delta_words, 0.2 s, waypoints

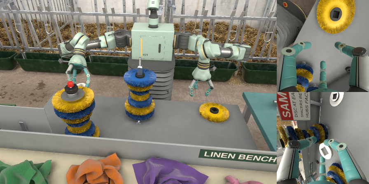R -328 580 921, -8 70 -71, 47 66 59, 51, tips 0 -28 147, 9 7 148, -54 30 149. L 326 647 946, 0 100 0, 88 0 -48, 73, tips 0 45 146, 38 -22 146, -39 -22 146. Base. Camera 807, 0 57 82, 100 0 0

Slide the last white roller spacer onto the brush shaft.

R right 58 up 49 ccw 6 close 2t500500500i498500499m501499500 L right 61 down 46 away 2 ccw 4 close 1t500500500i500500500m500500500 B500500500
